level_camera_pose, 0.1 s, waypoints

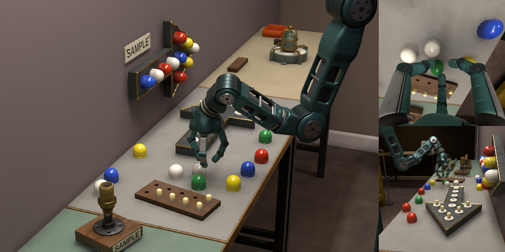R 48 812 1602, 0 100 1, 74 1 -67, 33, tips 0 -25 152, 21 12 152, -21 12 152. Base. Camera 887, 0 41 91, 100 0 0
R512703650500600501574501433033t500500500i500500500m500500500 B500500500

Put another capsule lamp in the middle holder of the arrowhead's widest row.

R512704636500600500577500436032
